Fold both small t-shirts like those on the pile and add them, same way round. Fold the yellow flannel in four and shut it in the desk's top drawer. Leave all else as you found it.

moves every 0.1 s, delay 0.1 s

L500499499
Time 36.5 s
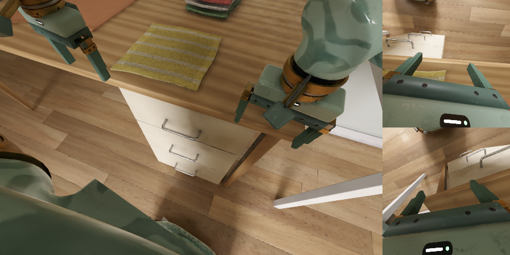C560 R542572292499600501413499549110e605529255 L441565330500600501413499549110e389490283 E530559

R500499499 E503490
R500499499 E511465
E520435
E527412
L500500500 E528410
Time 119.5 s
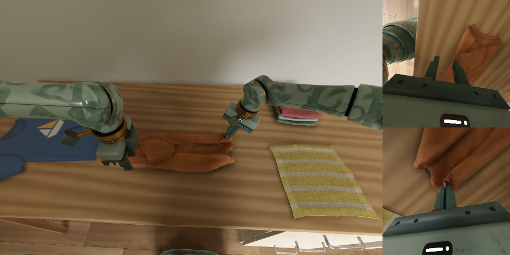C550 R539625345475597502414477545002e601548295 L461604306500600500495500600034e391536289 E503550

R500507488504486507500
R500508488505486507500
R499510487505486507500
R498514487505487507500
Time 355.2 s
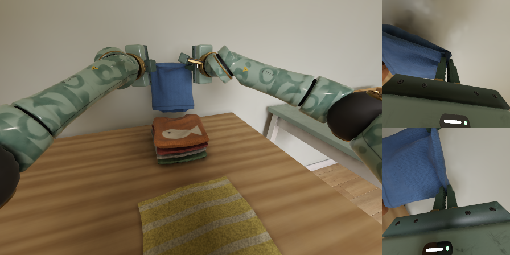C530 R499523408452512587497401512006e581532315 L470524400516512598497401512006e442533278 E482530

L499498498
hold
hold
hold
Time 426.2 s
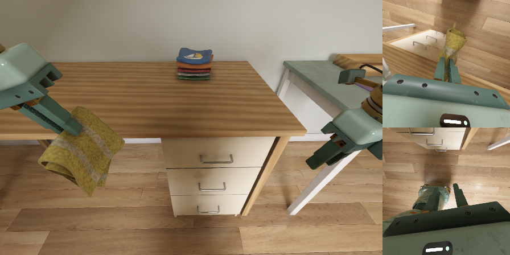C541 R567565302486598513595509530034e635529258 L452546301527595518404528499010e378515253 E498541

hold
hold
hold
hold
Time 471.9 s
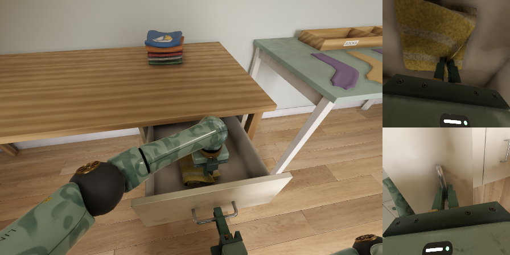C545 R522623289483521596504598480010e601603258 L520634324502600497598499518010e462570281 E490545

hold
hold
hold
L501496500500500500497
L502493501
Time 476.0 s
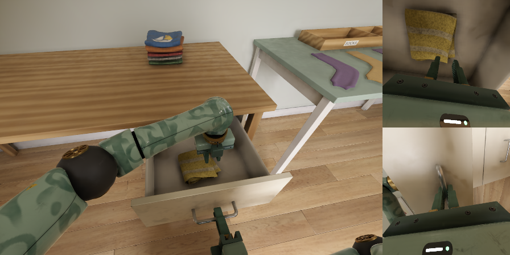C545 R522623289483521596504598480010e601603258 L522616328506600505598494518030e458562285 E490545

L493466495500501498500
L492468495500501498500
L491469495500500498500
L489469494500500498500
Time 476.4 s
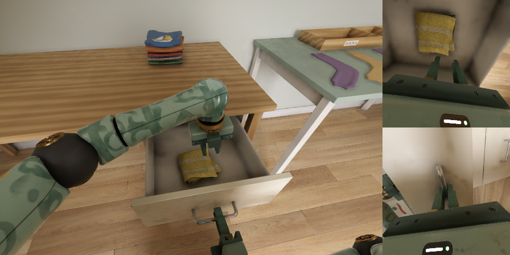C545 R522623289482521596504598480010e601603258 L520603326510599506598489517030e451557287 E490545

L488469494500500498500
L487471495500500498500
L491482497
L497494498
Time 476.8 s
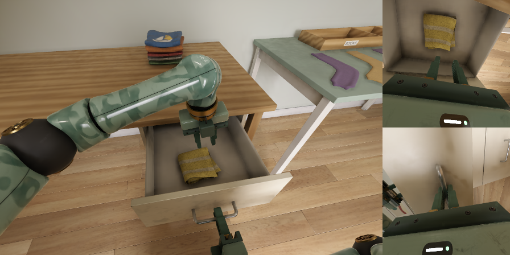C545 R522623289482521596504598480010e601603258 L515590324513599506597486517030e443550289 E490545

L500499499
hold
L498497498
R499499500 L489488493500499500500
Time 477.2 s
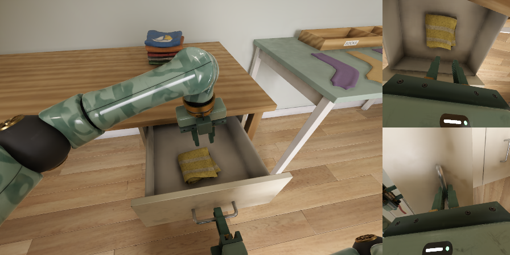C545 R522623289482521596504598480010e601603258 L514588323513599506597486517030e442549289 E490545

R499499502 L480478488500498500500
R498499504 L475473486500497500500
R498499506e498498507 L474473486499497500500
R498499508 L474475485499497500500
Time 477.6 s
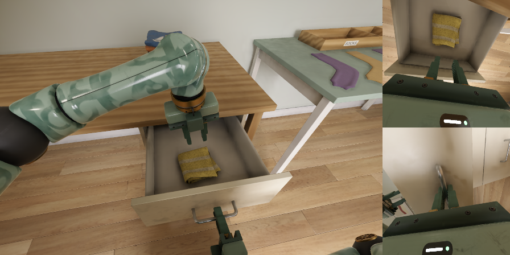C545 R522623289482521596504598480010e601603259 L508582320513599507597486519030e434543289 E490545

R498499509 L475477485500497500500
R498499510 L475481485500497500500
R498499511 L475484486499497501500
R497499512 L475489486499497501500
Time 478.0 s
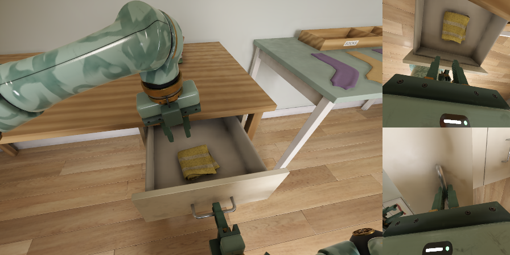C545 R522623293482521596504598479010e600602262 L496571314513599508596485524030e422536286 E490545

R497499514 L476492485500497501500
R497499516 L475493485500497500500
R496499518 L474494485499497500500
R496499521e496495514 L474495485499497501500
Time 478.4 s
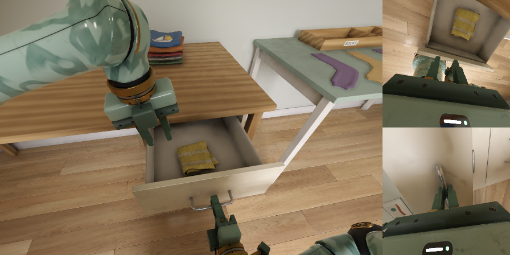C545 R521623297482521596504598479010e600601264 L487567308512599509595486528030e412532281 E490545

R496499524e496494516 L475496484500497501500
R495499526e496493515 L475496484500497501500
R495499527e495493514 L475496485499497501500
R495499527e495493514 L475496485500497501500
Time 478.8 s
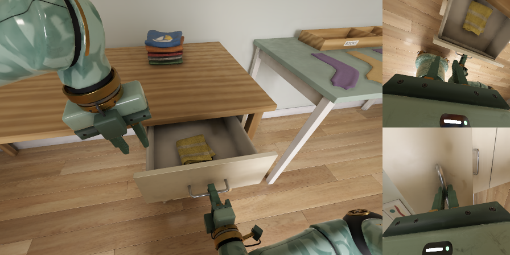C545 R519623308482521596504598479010e599598270 L475565301511599509594486532030e401530275 E490545

R495499528e495494514 L476497485500497500500
R495499529e494493514 L477497486500497500500
R495499528e494493513 L478498487499497501500
R495499527e493493512 L479498487499497501500
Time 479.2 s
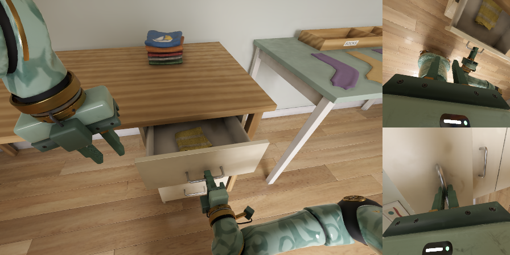C545 R517623320482521596504598479010e597595277 L465564295511599510592486537030e392529267 E490545

R495499525e493494511 L480498488500497501500
R495499524e494494511 L482499489500497501500
R496499522e494495510 L484499490500497501500
R496499521e494495509 L485499491500497500500
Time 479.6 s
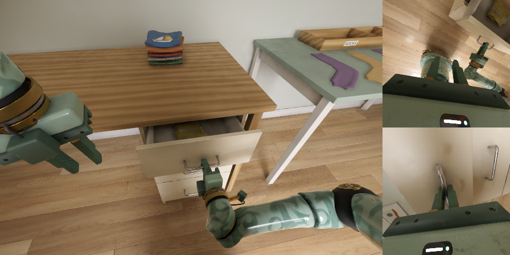C545 R515623331482521596504598479010e595592282 L456563290509599511590487541030e385528259 E490545

R496499520e494495508 L486499491499497500500
R496499519e494495508 L487500491499497500500
R496499519 L488500492500497501500
R497499518 L489500493500497501500
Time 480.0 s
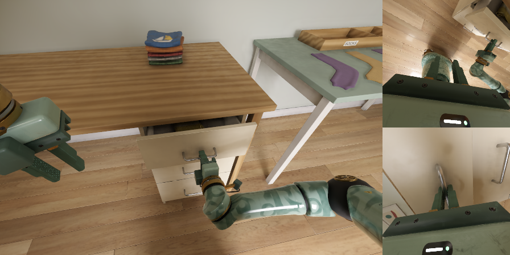C545 R513623340482521596504598479010e592590286 L450563286508599510588488545030e381528253 E490545

R497499516 L490499494499497500500
R497499515 L492499495499497500500
R497499513 L495500497
R498499511 L497500498
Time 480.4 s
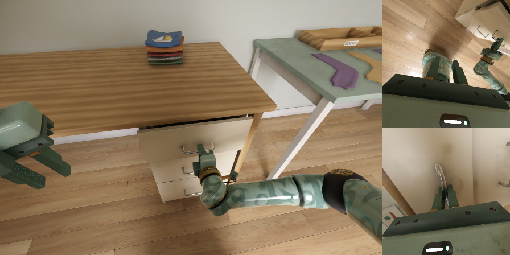C545 R512623347482521596504598479010e590588288 L446563284508599510586488549030e378528248 E490545

R498499510 L498500499500499500500
R498499508 L499499499
R498499505
R499499501
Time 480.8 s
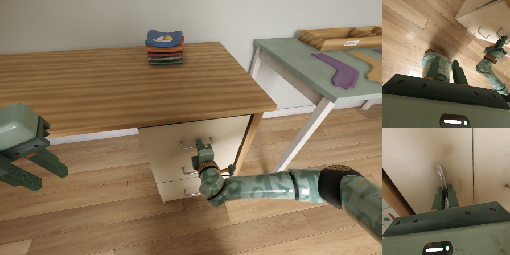C545 R511623353482521596504598479010e589586290 L445563283507599510586489550030e378528246 E490545

R499499501e497498503
R499499502
hold
hold
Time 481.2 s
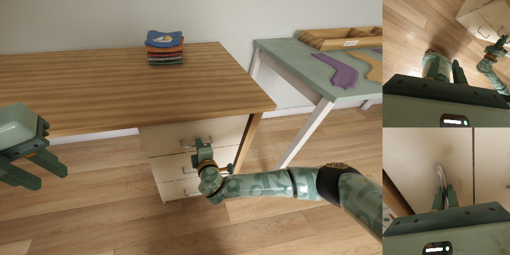C545 R510623354482521596504598479010e588586291 L445563283507599510586489550030e377528247 E490545

R500499501500501500534 L499500500
R500499500
hold
R501501498
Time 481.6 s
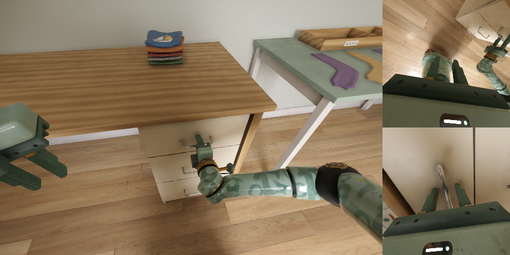C545 R510623354483521596504598479044e588586291 L444563283507599510586489550030e378528247 E490545

hold
hold
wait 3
R501499500
hold
